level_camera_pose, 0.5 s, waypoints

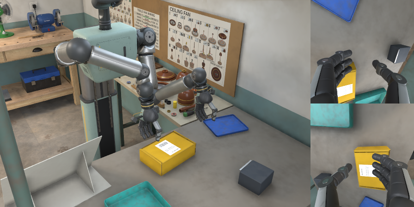R -16 834 1191, 14 98 -16, -65 21 73, 50, tips 0 -35 145, 23 33 146, 0 33 147, -23 33 147. L 275 854 1387, 24 94 -26, 63 -35 -69, 50, tips 0 35 145, 23 -33 147, 0 -33 147, -23 -33 146. Base. Camera 1834, 0 48 87, 100 0 0
R496708548514598484435521573050t500500500i500500500m500500500r500500500 L569714597524594474563465431050t500500500i500500500m500500500r500500500 B500500500

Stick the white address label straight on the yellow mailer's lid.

done
